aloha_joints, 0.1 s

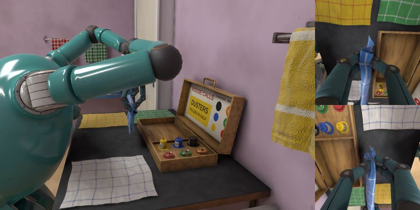R joints 121 62 -67 122 109 -95 -79, 387 -94 178, 0 0 -100, -98 20 0, 0, tips 0 4 144, 12 23 145, -12 19 145. L joints 148 60 -104 114 -61 74 62, 424 85 172, 0 0 -100, 97 -22 0, 0, tips 0 8 147, 12 -6 148, -12 -4 148. Torso joints 389. Base. Camera 80 -899 413, 44 86 -25, 89 -45 2
[2.578, 1.046, -1.813, 1.995, -1.059, 1.289, 1.084, 0.00, 0.000, 0.008, 0.147, 0.012, -0.006, 0.148, -0.012, -0.004, 0.148, 2.108, 1.075, -1.165, 2.128, 1.910, -1.656, -1.377, 0.00, 0.000, 0.004, 0.144, 0.012, 0.023, 0.145, -0.012, 0.019, 0.145, 0.389, 0.000, 0.000, 0.000]

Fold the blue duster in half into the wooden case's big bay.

[2.572, 1.039, -1.813, 1.982, -1.061, 1.289, 1.079, 0.00, 0.000, -0.001, 0.143, 0.012, 0.000, 0.145, -0.012, 0.005, 0.145, 2.103, 1.077, -1.167, 2.117, 1.904, -1.657, -1.392, 0.00, 0.000, 0.005, 0.143, 0.012, 0.023, 0.146, -0.012, 0.018, 0.145, 0.389, 0.000, 0.000, 0.001]
